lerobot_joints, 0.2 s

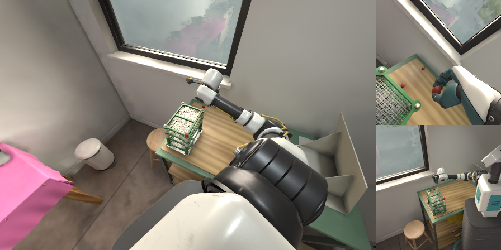R joints 2 56 114 23 -95 68, 410 -511 268, -2 -2 -100, 58 -82 0, 12, tips 15 33 124, 24 59 125, 5 61 125, -10 43 56, -22 42 51. Torso joints 458. Base. Head -40 52. Camera 48 -55 754, 48 -40 -78, -64 -77 0
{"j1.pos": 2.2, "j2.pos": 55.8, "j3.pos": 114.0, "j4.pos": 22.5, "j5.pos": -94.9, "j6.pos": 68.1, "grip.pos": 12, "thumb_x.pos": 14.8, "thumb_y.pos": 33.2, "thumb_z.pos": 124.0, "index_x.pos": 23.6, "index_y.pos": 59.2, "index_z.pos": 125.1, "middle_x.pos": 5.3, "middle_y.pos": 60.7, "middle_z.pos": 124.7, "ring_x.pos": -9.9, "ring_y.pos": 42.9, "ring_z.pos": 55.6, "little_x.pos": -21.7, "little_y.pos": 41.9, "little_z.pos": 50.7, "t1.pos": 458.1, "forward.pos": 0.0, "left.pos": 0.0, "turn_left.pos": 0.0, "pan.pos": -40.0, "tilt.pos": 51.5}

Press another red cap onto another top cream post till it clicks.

{"j1.pos": 1.0, "j2.pos": 52.7, "j3.pos": 120.7, "j4.pos": 20.3, "j5.pos": -99.4, "j6.pos": 69.6, "grip.pos": 0, "thumb_x.pos": 16.8, "thumb_y.pos": 60.2, "thumb_z.pos": 113.0, "index_x.pos": 20.5, "index_y.pos": 44.2, "index_z.pos": 119.1, "middle_x.pos": 5.2, "middle_y.pos": 47.7, "middle_z.pos": 117.7, "ring_x.pos": -10.0, "ring_y.pos": 43.1, "ring_z.pos": 55.2, "little_x.pos": -21.0, "little_y.pos": 41.1, "little_z.pos": 51.4, "t1.pos": 458.1, "forward.pos": 0.0, "left.pos": 0.0, "turn_left.pos": 0.0, "pan.pos": -40.0, "tilt.pos": 51.5}
